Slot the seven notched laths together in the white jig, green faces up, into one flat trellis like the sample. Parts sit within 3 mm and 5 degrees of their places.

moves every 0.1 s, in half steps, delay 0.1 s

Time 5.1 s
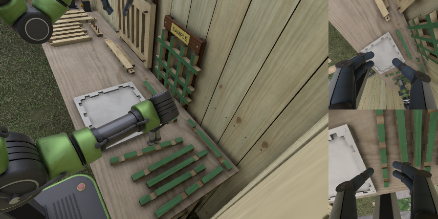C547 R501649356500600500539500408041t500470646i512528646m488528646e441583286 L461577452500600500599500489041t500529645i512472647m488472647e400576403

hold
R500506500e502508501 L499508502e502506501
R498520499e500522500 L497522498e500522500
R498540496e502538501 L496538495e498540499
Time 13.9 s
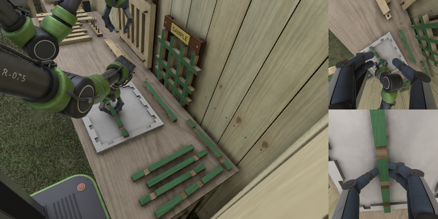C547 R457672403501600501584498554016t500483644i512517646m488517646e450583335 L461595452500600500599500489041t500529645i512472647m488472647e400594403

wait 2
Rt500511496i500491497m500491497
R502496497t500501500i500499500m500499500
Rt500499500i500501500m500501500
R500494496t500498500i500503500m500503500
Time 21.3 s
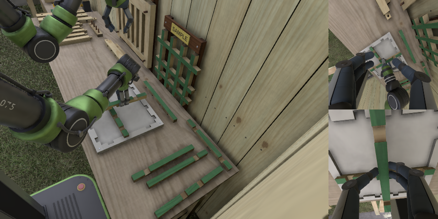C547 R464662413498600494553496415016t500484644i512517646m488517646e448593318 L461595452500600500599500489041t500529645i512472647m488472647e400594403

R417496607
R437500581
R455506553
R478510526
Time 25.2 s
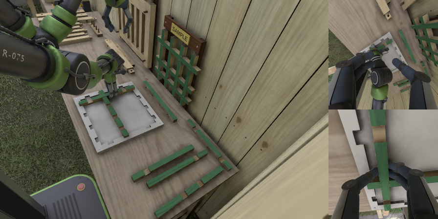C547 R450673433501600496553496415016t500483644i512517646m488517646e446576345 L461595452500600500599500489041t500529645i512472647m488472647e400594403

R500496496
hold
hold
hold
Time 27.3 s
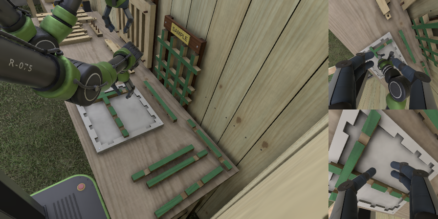C547 R470662422513599499596487477032t500475645i512524646m488524646e454579340 L461595452500600500599500489041t500529645i512472647m488472647e400594403

R599500437508372493500
R598500435508372493500
R597500434507374495500
R598500432507376495500
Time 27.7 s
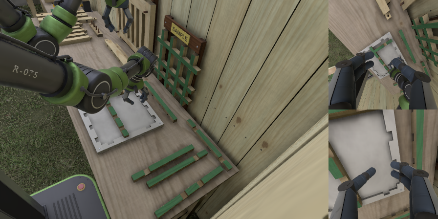C547 R489662411512598517581480555033t500474646i512524646m488524646e461580335 L461595452500600500599500489041t500529645i512472647m488472647e400594403

R599498433508376493500
R599498433510374492500
R598498435508372491500
R598498435505370487500
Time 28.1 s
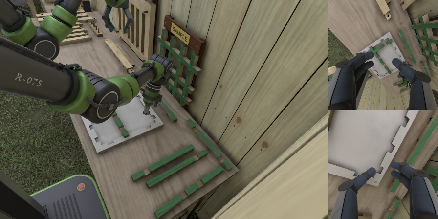C547 R504662402500596527531474591033t500474646i512524646m488524646e465581331 L461595452500600500599500489041t500529645i512472647m488472647e400594403

R600498436505368484500
R603498435502366480500
R603498435499364478500
R602498437494364475500
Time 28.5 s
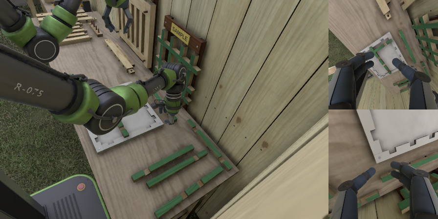C547 R520662391486596525457471586033t500474646i512524646m488524646e469583325 L461595452500600500599500489041t500529645i512472647m488472647e400594403

R601498438491366472500
R600500440489372468500
R600498443486380464500
R600498447484392463500
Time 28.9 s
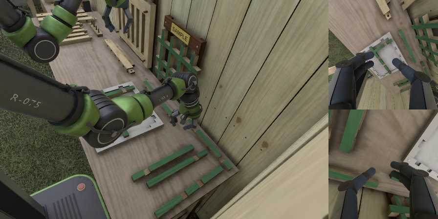C547 R537662380485599508406483529033t500474646i512524646m488524646e470586319 L461595452500600500599500489041t500529645i512472647m488472647e400594403

R596500450484404463500
R584506452487418467500
R567512456491432472500
R547518467496448479500
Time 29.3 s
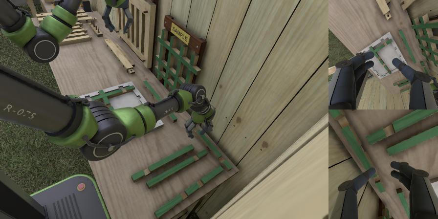C547 R554663370504600495404503471033t500474646i512524646m488524646e471589312 L461595452500600500599500489041t500529645i512472647m488472647e400594403

R529518478501464487500
R514514487503478495500
hold
hold
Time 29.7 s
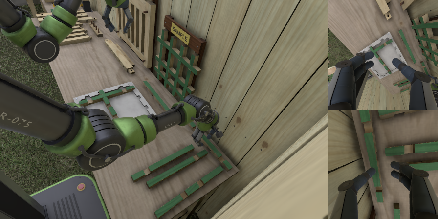C547 R561666366514599496415510448033t500474646i512524646m488524646e471590308 L461595452500600500599500489041t500529645i512472647m488472647e400594403

hold
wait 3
R497500498
R496500500
hold
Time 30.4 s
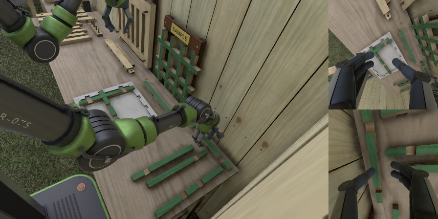C547 R561666366514599497416511447033t500474646i512524646m488524646e471590308 L461595452500600500599500489041t500529645i512472647m488472647e400594403

hold
hold
Rt500489499i500492500m500492500
Rt500480501i500486495m500486495
Rt500480501i500486495m500486495
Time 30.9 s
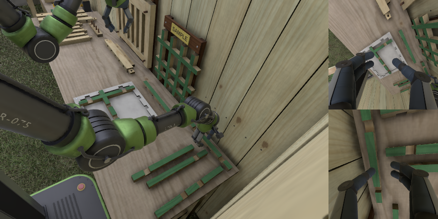C547 R561666366514599497416511447035t500469646i512521646m488521646e471590308 L461595452500600500599500489041t500529645i512472647m488472647e400594403

Rt500481500i500486495m500486495
Ri500487494m500487494
Ri500487493m500487493
Ri500487493m500487493
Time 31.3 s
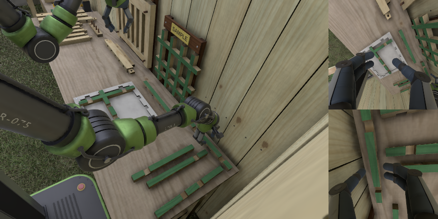C547 R561666366514599497416511447040t500449646i512506641m488506641e471590308 L461595452500600500599500489041t500529645i512472647m488472647e400594403

Ri500488492m500488492
Ri500489492m500489492
Ri500489491m500489491
Ri500490491m500490491
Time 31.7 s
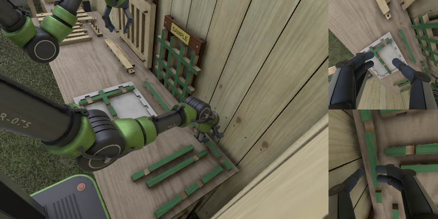C547 R561666366514599497416511447027t500447646i512491631m488491631e471590308 L461595452500600500599500489041t500529645i512472647m488472647e400594403

Ri500490490m500491490
Ri500493492m500493492
Ri500496493m500496493
R498508499i500498494m500498494
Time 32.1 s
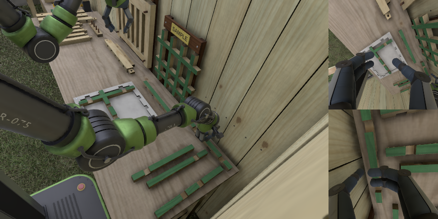C547 R561666366514599497416511447016t500447646i512480621m488480620e471590308 L461595452500600500599500489041t500529645i512472647m488472647e400594403

R498524499i500499495m500499495
R498540499i500499495m500499495
R499546497i500499495m500499495
R498544496i500499495m500499495
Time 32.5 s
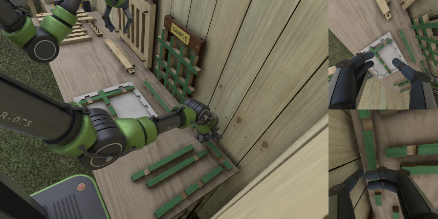C547 R561670366514599497416511447014t500447646i512478614m488478614e472589309 L461595452500600500599500489041t500529645i512472647m488472647e400594403

R498532496i500500495m500500495
R491518495498502503500i500500495m500500495
R479504488492502509500i500500495m500500495
R476494486491502511500i500500495m500500495
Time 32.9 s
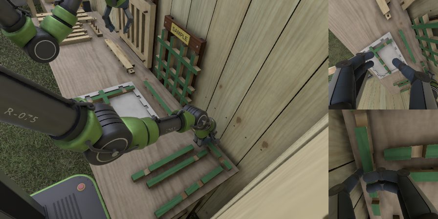C547 R561676366514599497416510447014t500447646i512477608m488477607e474588311 L461595452500600500599500489041t500529645i512472647m488472647e400594403

R481494489i500500495m500500495
R490496494497500505500i500500495m500501495
Ri500501495m500501495
Ri500501496m500501496
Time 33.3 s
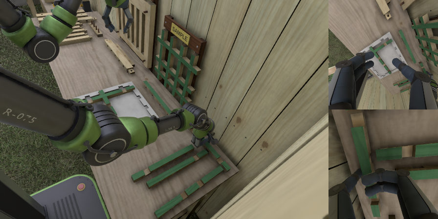C547 R557676364509599493415504448014t500446646i512477602m488478601e473588310 L461595452500600500599500489041t500529645i512472647m488472647e400594403

hold
Rt500503499i500512523m500512523
R498490496t500511500i500550549m500550549
R499482497t500511500
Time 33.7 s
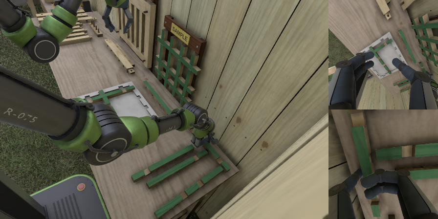C547 R557676364508599492415503447017t500448645i512482610m488482610e474588311 L461595452500600500599500489041t500529645i512472647m488472647e400594403

R500468500t500512500
R504458505501500498500t500512500
R515458518502500497500t500501500i500504501m500504501
R525466529503500495500t500505499i500495498m500495498
